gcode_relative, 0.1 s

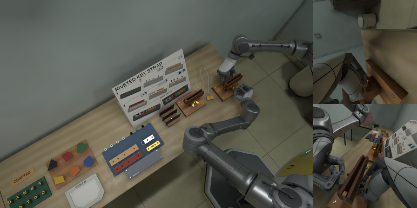R 623 -113 71, -38 -7 -92, 0 100 -8, 14, tips 15 27 134, 17 66 135, 7 49 67, -11 47 60. L 563 -129 57, 88 0 -47, 10 98 19, 0, tips 22 -48 87, 19 -51 134, 7 -47 80, -11 -44 71. Base. Camera 386 540 1135, 30 -20 -93, -55 -84 0

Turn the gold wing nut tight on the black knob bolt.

T1 G91 G1 X0.3 Y0.6 Z-0.2 A0.0 B0.0 C0.0 S0.0
T2 G91 G1 X-10.9 Y-0.5 Z0.7
